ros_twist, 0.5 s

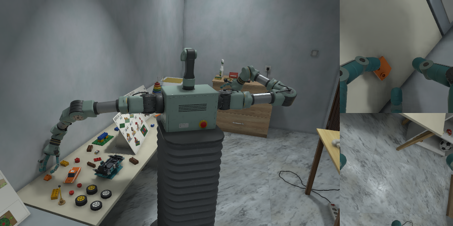R 347 -380 393, 51 30 -81, 70 -69 19, 142, tips 0 -82 147, 71 41 147, -71 41 147. L 132 811 65, -47 32 -82, -67 46 57, 52, tips 0 34 147, 29 -17 146, -30 -17 146. Base. Camera -1171 347 901, 91 -19 -37, -20 -98 2

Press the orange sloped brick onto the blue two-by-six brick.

right_twist: {linear: {x: 0.000, y: 0.000, z: 0.000}, angular: {x: 0.00, y: 0.00, z: 0.00}}
right_gripper: {position: 0.142}
right_thumb: {thumb_x: 0.000, thumb_y: 0.000, thumb_z: 0.000}
right_index: {index_x: 0.000, index_y: 0.000, index_z: 0.000}
right_middle: {middle_x: 0.000, middle_y: 0.000, middle_z: 0.000}
left_twist: {linear: {x: -0.002, y: -0.005, z: -0.034}, angular: {x: 0.00, y: 0.00, z: -0.02}}
left_gripper: {position: 0.051}
left_thumb: {thumb_x: 0.000, thumb_y: 0.000, thumb_z: 0.000}
left_index: {index_x: 0.000, index_y: 0.000, index_z: 0.000}
left_middle: {middle_x: 0.000, middle_y: 0.000, middle_z: 0.000}
cmd_vel: {linear: {x: 0.000, y: 0.000}, angular: {z: 0.000}}
